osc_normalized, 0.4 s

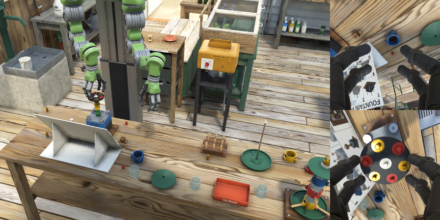R 434 84 285, 1 0 -100, -94 34 -1, 71, tips 18 -45 147, 18 42 147, -18 42 147, -18 -42 147. L 488 422 296, 17 -12 -98, 58 81 0, 44, tips 18 30 146, 18 -30 147, -18 -29 146, -18 30 147. Base. Camera 1809 887 1270, -78 -22 -58, -28 96 1

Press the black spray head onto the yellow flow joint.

[-0.002, -0.004, -0.037, 0.008, 0.011, -0.239, 0.26, 0.000, 0.079, 0.000, 0.000, -0.045, 0.000, 0.000, -0.044, 0.000, 0.000, 0.044, 0.000, 0.000, 0.000, 0.000, 0.000, 0.000, 0.000, 0.30, 0.000, 0.000, 0.000, 0.000, 0.000, 0.000, 0.000, 0.000, 0.000, 0.000, 0.000, 0.000, 0.000, 0.000, 0.000]
